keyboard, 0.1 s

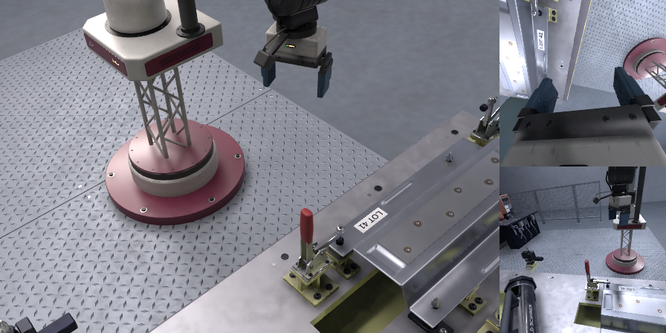R 45 588 863, -2 100 -4, -91 0 41, 94. Camera 1550, -5 68 74, 100 7 0

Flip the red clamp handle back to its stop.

> a6 f6 s9 q4
